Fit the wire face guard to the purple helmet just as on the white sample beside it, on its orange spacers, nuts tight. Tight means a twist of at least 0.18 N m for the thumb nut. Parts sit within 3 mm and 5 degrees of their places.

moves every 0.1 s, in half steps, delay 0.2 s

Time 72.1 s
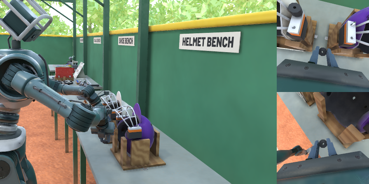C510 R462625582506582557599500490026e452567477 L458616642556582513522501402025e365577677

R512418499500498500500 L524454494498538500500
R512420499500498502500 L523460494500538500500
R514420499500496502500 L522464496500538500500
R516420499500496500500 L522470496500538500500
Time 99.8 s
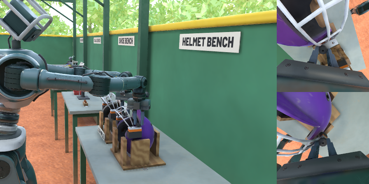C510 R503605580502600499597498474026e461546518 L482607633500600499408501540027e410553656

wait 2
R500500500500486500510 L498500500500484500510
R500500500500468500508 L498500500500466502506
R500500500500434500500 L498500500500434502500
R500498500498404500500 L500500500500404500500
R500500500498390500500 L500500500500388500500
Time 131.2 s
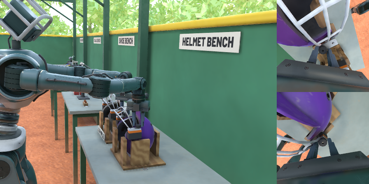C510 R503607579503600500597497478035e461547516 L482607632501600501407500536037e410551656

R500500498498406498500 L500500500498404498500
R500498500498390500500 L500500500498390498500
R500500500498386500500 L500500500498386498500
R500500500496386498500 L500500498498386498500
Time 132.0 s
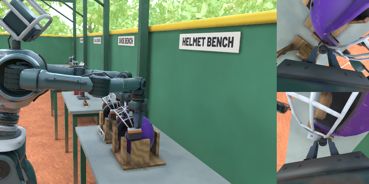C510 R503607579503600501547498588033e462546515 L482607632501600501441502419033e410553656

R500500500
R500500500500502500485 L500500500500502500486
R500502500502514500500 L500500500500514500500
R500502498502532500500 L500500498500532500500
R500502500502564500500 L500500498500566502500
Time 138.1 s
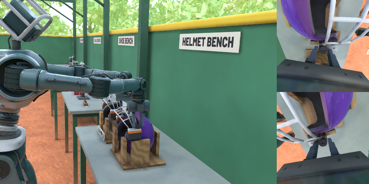C510 R503607579503600501589496546033e462547514 L482607632501600502406502467033e410551656

R500502500498432500500 L498502500498430498500
R500500500498472500500
L500500500500496500500
R500500500500500500500
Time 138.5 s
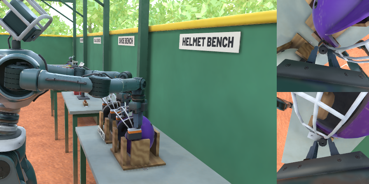C510 R503607579503600502546497589033e462547515 L482607632502600502442503418033e410554655

hold
hold
hold
hold
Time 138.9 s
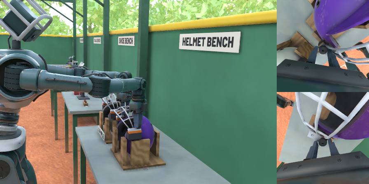C510 R503607579503600501545497589033e462547515 L482607632501600502443502418033e410554655

L500502498
hold
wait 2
R500500500500514500483 L500500500500514500484
R500500500502530500500 L500500500500530500500
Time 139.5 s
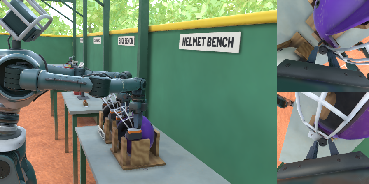C510 R503607579503600501545497589033e462547515 L482607632501600502442502418033e410554655

R500500500502548500500 L500500500502548502500
R500500500502560500500 L500500500502560502500
R500500500502566500500 L500500500502568502500
R500500500504566500500 L500500500500566502500
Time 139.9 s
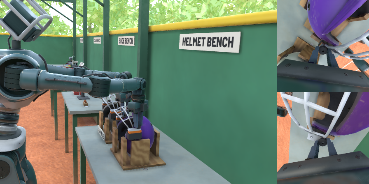C510 R503607579503600502571497571027e462547514 L482607632501600502420502440027e410553655

R500500500500494500500 L500500500500494500500
hold
hold
hold
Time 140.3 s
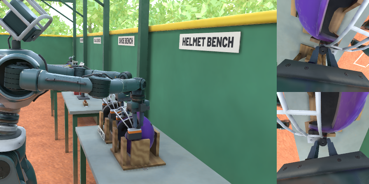C510 R503607579503600502577496564027e462547514 L482607632501600502414502449025e410553655

hold
L500500500500514500500
L500500500500528500500
L500500500500542502500
L500500500502550502500
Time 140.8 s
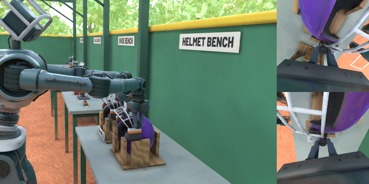C510 R503607579503600502577496564026e462547514 L482607632501600502411502454025e410552655

L500500500502542502500
L500500500500530500500
L500500500500492500500
L500500500500482500500
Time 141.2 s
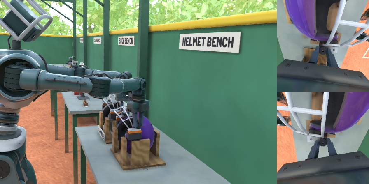C510 R503607579503600502577496564026e462547514 L482607632501600503402502481025e410552655

hold
hold
hold
R500500500500510500500 L500500500500506500500
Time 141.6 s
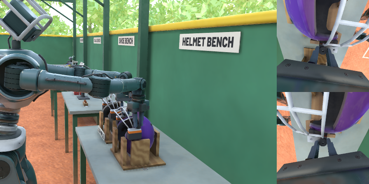C510 R503607579503600502577496564026e462547514 L482607632501600503403502476025e410552655

R500500500500520500500 L500500500500512500500
R500500500500526500500 L500500500500518500500
R500500500502526500500 L500500500500520500500
R500500500502520500500 L500500500500516500500
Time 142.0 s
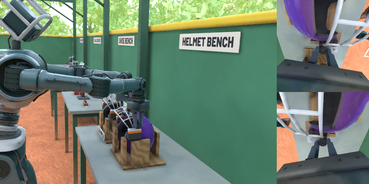C510 R503607579503600501583497556026e462547515 L482607632501600503402502482025e410552655

R500500500500514500500 L500500500500512500500
R500500500500510500500 L500500500500510500500
R500500500500510500500 L500500500500508500500
R500500500500510500500 L500500500500508500500
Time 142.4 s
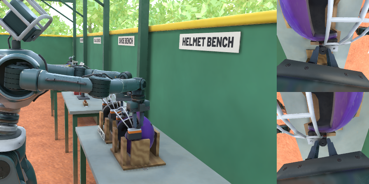C510 R503607579504600501588496547027e462547514 L482607632501600503400502491025e410552655

R500500500500510500500 L500500500500508500500
R500500500500510502500 L500500500500508500500
R500500500500510502500 L500500500500508500500
R500500500500510500500 L500500500500510500500
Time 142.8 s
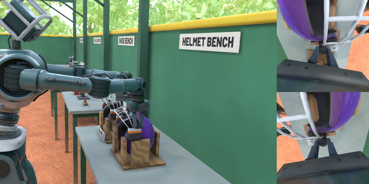C510 R503607579503600501591496542027e462547515 L482607632501600502400502494025e410551655

R500500500500510500500 L500500500500510500500
R500500500500498500500 L500500500500498500500
hold
hold
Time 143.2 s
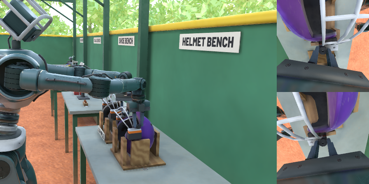C510 R503607579503600501592496538027e462547515 L482607632501600502400501497025e410551655

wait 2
L500500500500502500500
L500500500500504500500
L500500500500506500500
L500500500500508500500
hold
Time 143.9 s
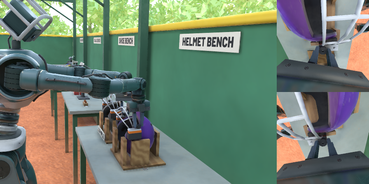C510 R503607579503600501592497539027e462547515 L482607632501600502400501497025e410551655

hold
R500500500500510500500
R500500500500520500500
R500500500500526500500
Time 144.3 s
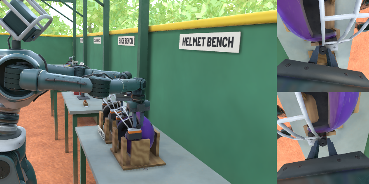C510 R503607579503600501592497539027e462547515 L482607632501600502400502499025e410551655

R500500500502526500500
R500500500502522500500
R500500500500514502500
R500500500500510502500
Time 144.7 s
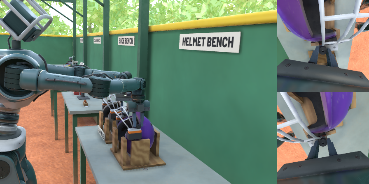C510 R503607579504600502597496523027e462547514 L482607632501600502400502499025e410551656

R500500500500508500500
R500500500500510500500
R500500500500510500500
R500500500500516500500
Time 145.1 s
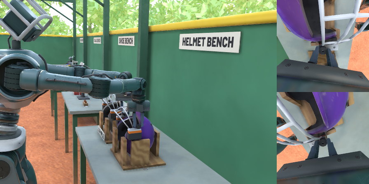C510 R503607579503600501599497516027e462547515 L482607632501600502400502499025e410551656

R500500500500522500500
R500500500500524500500
R500500500502526500500
R500500500502526500500
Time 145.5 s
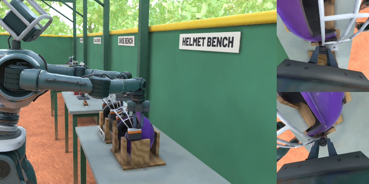C510 R503607579503600501600497503026e462547515 L482607632502600502400502500025e410551656

R500500500500526500500
R500500500500518500500
hold
R500500500500496500500 L500500500500500500500
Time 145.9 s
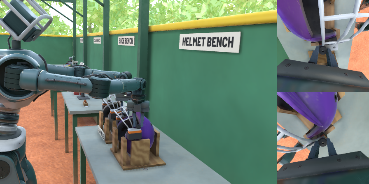C510 R503607579503600501599497487026e462548515 L482607632502600502400502500025e410551656

hold
hold
hold
hold
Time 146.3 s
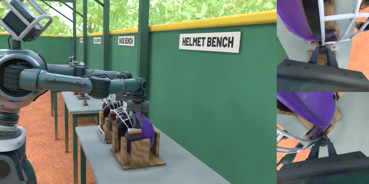C510 R503607579503600501599497487025e462548515 L482607632502600502400502500025e410551656

R500500500500502500500
R500500500500504500500
R500500500500506500500
R500500500500508500500
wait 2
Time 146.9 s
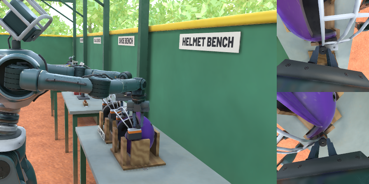C510 R503607579503600501599497485026e462548515 L482607632502600502400502500025e410551656

R500500500500504500510 L500500500500500500510
R500500500500504500508 L500500500500500500508
hold
hold
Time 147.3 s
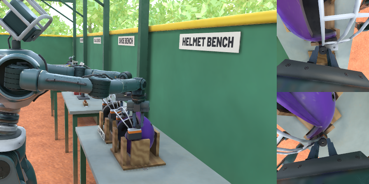C510 R503607579503600501599497484034e462548515 L482607632501600502400501500033e410551655

R500498500 L500498500
R500484500 L500484500
R500468500 L500468502
R502456494504504498500 L497454508494494500500
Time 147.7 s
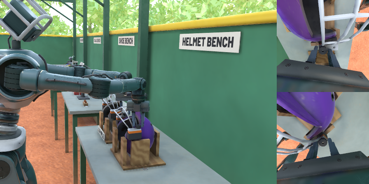C510 R503606579503600501599497483034e462547515 L482606632501600502400501500033e410551656

R505454484510510499500 L493450514488488499500
R510462475516518497500 L490454523482482499500
R512472469520524495500 L488464527478478498500
R514480465522526496500 L486470533474474498500
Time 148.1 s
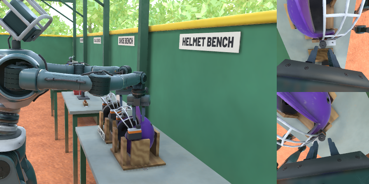C510 R504597576505600508597497476034e463544508 L481596634502600495400502492033e408547659

R516482467522526496500 L488476531476474496500
R511488481514516497500 L493484520484484497500
R505496492
R500502500
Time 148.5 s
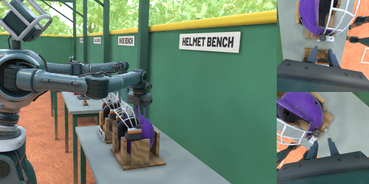C510 R507594570511597520592498460034e462544495 L479591640506598480403501476033e402548666

R500502500500500500500 L502502502
hold
L500500500
R502498498500502500540 L500498502500498500540
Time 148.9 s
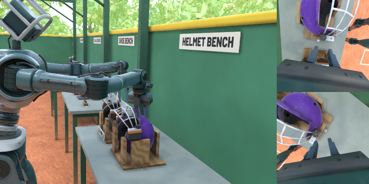C510 R507594570511597521592498460034e462544495 L479591641506598480403501475033e402548666

R509492487508510497540 L495488512490490497540
R516486473517518491538 L492478526480480495538
R516482465521524489500 L490472533476474492500
R519480463521524489500 L490472533476474492500
